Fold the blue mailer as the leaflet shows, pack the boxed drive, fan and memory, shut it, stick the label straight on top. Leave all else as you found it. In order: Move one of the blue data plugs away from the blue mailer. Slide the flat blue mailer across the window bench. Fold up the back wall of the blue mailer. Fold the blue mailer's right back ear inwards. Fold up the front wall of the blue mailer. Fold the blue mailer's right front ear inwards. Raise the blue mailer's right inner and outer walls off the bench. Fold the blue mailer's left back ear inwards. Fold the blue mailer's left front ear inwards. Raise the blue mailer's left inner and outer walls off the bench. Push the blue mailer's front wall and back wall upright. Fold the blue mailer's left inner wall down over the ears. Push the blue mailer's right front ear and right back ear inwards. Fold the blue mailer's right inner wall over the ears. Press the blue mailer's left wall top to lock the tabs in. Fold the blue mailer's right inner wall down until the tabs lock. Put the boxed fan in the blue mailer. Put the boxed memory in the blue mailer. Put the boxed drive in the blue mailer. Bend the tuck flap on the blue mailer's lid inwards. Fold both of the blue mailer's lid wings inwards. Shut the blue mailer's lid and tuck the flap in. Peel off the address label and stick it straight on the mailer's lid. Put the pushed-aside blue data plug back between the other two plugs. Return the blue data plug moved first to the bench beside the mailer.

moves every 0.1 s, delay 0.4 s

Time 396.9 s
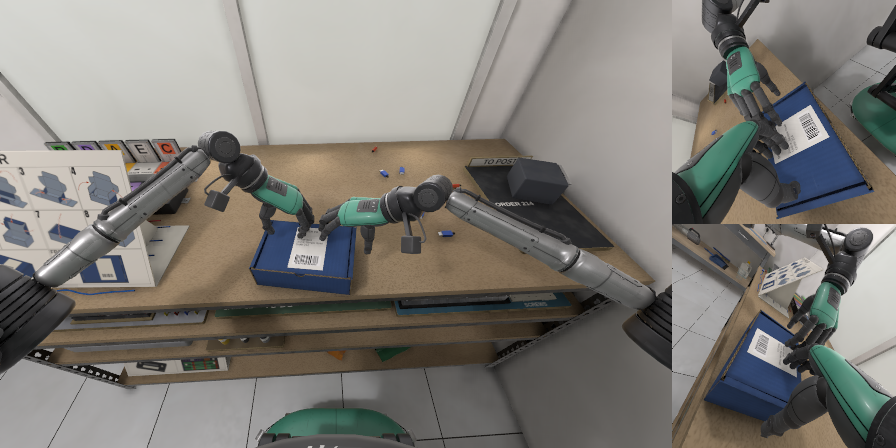C547 R507607336481598510405479524090t515494625i521599625m504600625r487600621l472600605e603569274 L473603342488599504401488496050t515486624i521421626m504420626r487420621l473419609e406569277 E500542

R499502500m500499500 L499503499i500499500
R499495500e501495503 L499496499
R500487500e503492504 L499488499
R502480499500501500500e504491503 L497480499
R506477497499503499500 L493476497500498500500
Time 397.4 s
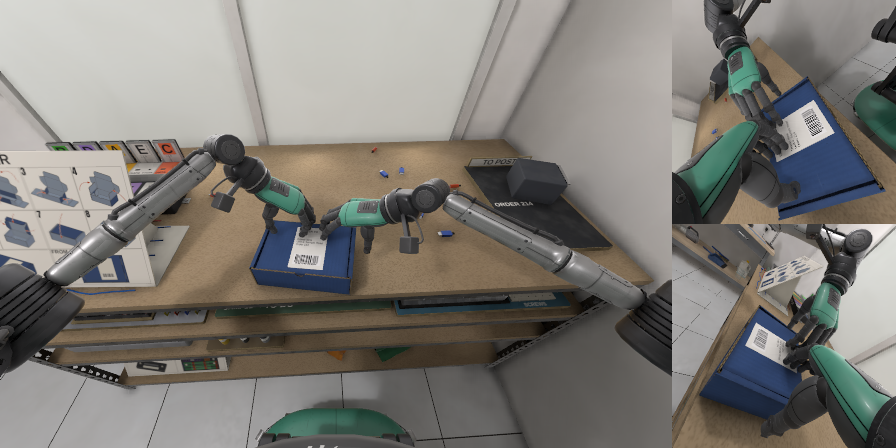C547 R507610338481597511405478524090t515494625i521599625m504600625r487600621l472600605e602570274 L473605344488599505401488496050t515486624i521422625m504420626r487420621l473419609e407570278 E500542

R518477494498509498500 L479474491499494498500
R529479491497515497500 L464476484498490496500
R534483488496518497500 L455479481499488495500
R534484488496519497500 L453482480499487495500
R534486489496519497500 L451483479498486495500
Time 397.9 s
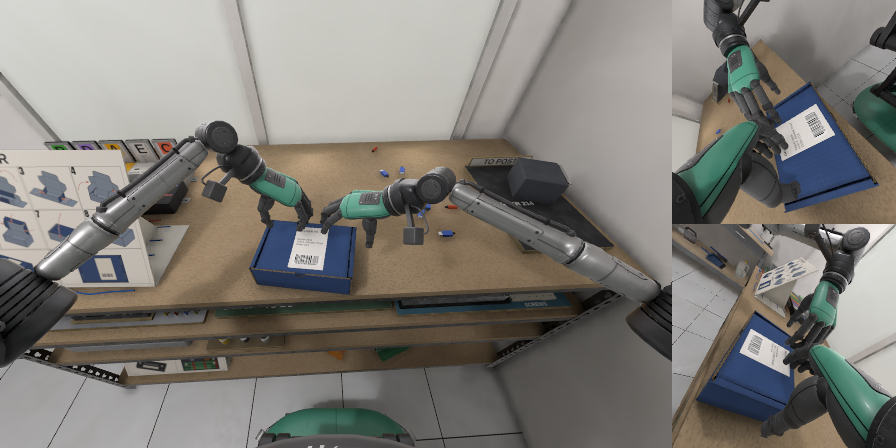C547 R508603337482598510406480526090t515494625i521599625m504599625r487600621l472600605e604566275 L472598343488599505401488495050t515486624i521421625m504420626r487420621l473419609e405567278 E500542

R531488491496518498500 L451484480498486495500e465473456
R521492494497512498500 L461487484499489497500
R511495497498506499500 L474491489499493498500
R504498499 L487496495
hold
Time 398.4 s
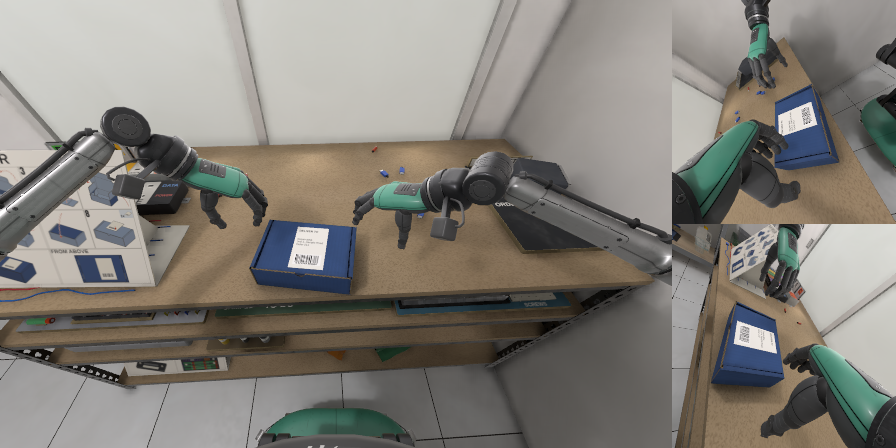C547 R525593332490599509418486555090t515494625i521599625m504599625r487600621l472600605e617558264 L450587333496600501404497474050t515486624i521421625m504420626r487420621l473418609e387561260 E500542

L500500500500500500500
hold
hold
hold
hold
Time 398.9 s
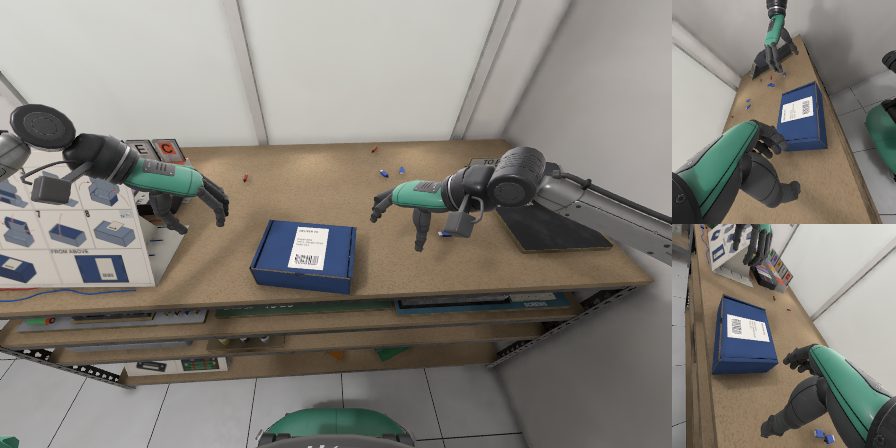C547 R532591330492599507425489565090t515494625i521599625m504599625r487600621l472600605e620554260 L437583328500600500407500463050t515486624i521421625m504420626r487420621l473418609e379552248 E500542

Ri500501500m500499500
Rt500498500i498502500m500486498r500492501l500498501
Rt500496499i496504499m501459484r500470495l502480505
Rt500494499i495505499m502450461r502444469l506451495
Rm502465456r502453451l507443468
Rt500497499m501487469r502477457l504466454
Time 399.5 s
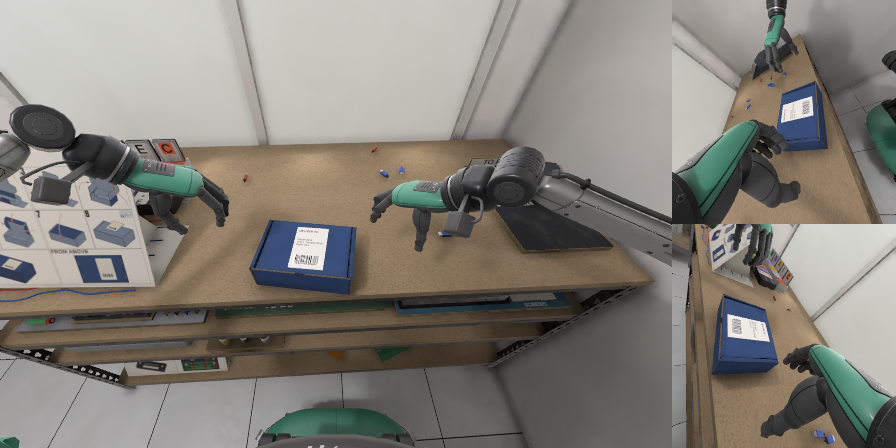C547 R531591330492599507425489565090t515494625i521599625m504599625r487600621l472600605e620554260 L437583328500600500407500463050t515486624i521421625m504420626r487420621l473418609e379552248 E500542

Rr501496479l501490466
Rm500499495l500502485
Rr500500498l500501494
R501501502t500507502i499498501r500500496
R511508516501498498500t500512502i499492501
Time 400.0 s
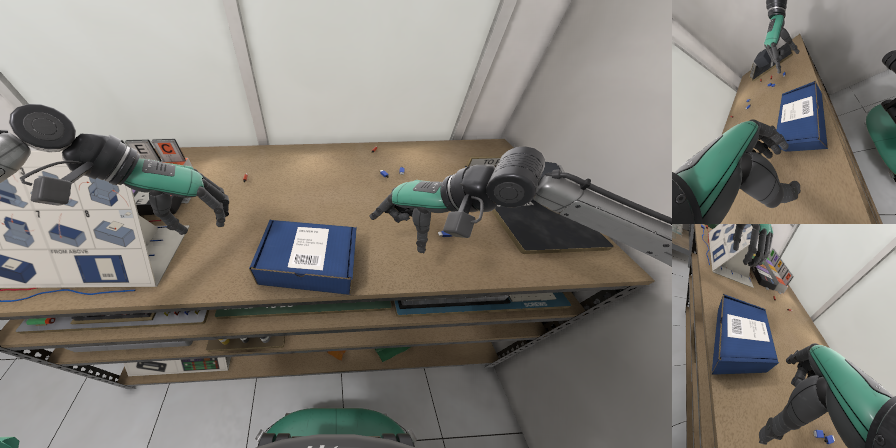C547 R531591330492599507425489565071t515488623i516604624m506544579r489540575l479538577e620554260 L437583328500600500407500463050t515486624i521421625m504420626r487420621l473418609e379552248 E500542

R522517533501496496500t500515500i499488501l501500499
R528521542502495496500t500511497i500488496
R529522544502495496500t500509493i500489491
R529522544503494495500t500510486i501489484
R529521543503494495500t501510485i502489486
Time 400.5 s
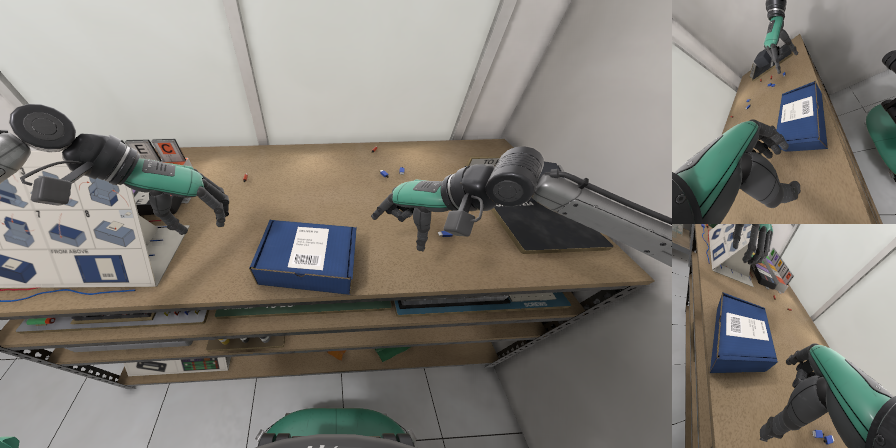C547 R533592333493599507424490564063t515494625i515600625m506543574r490540567l478539560e620555261 L438583328500600500407500463050t515486624i521421625m504420626r487420621l473418609e379552248 E500542

R528521542503495496500t501510489i501490492
R528522542503495496500t501508496i500498499
R529522543504494495500t500504499i500497499m500500499r500500499l500500499
R528521542504494495500t500500499i500498500m500500501r500501500l500499500e474501526
R521515531503496497500t501502499i501495499m500500501l500499500
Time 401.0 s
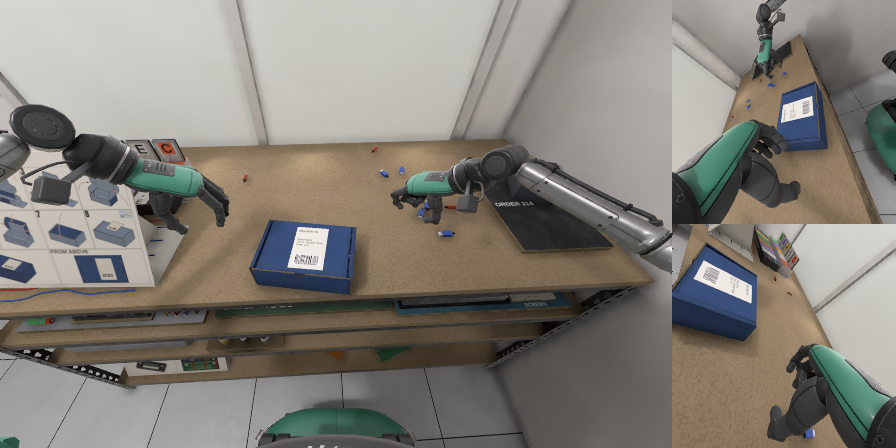C547 R549604356500599510417494556032t516514611i516578610m506543574r490540566l479539560e613559268 L437583328500600500407500463050t515486624i521421625m504420626r487420621l473418609e379552248 E500542

R512508518502498498500l500500501
R505503507t500503500i500498500l500501500
Rt500503500r500499500
Rt500501500i500498500m500500499
Ri500499500
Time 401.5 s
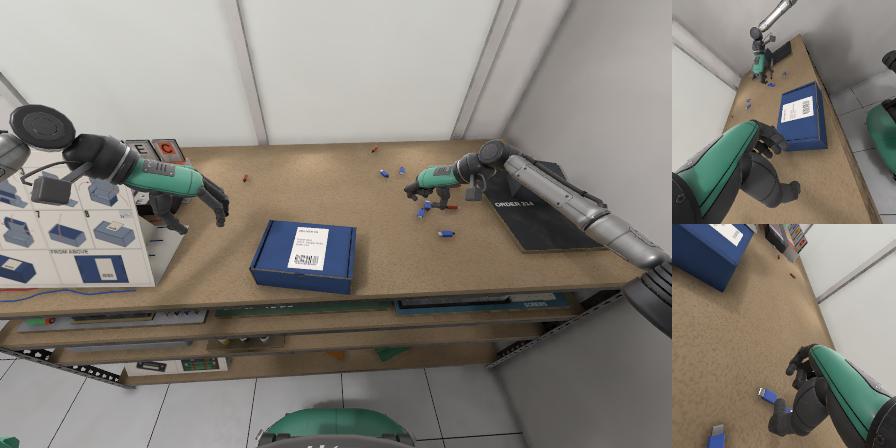C547 R563615377505599515412497547022t517520606i517572608m506543574r490541566l479539560e601562280 L437583328500600500407500463050t515486624i521421625m504420626r487420621l473418609e379552248 E500542

Rt500500501i500501500
Rt500501500i500501500m500500501
hold
hold
R502513501500499500500
R503525502500497500500
